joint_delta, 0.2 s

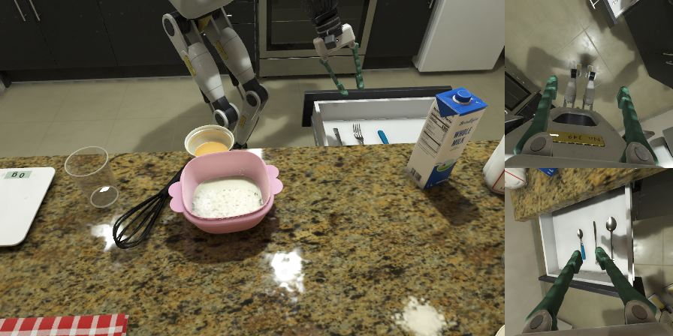R joints 130 24 -114 93 -55 -18 22, 730 -170 972, 53 6 -85, -59 -69 -41, 28. L joints 170 2 -85 100 -84 51 -166, 354 -23 1292, 0 0 -100, 0 -100 0, 124. Torso joints 444. Camera 1131 -973 1564, -48 49 -73, 73 69 -2

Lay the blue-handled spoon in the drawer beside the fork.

done
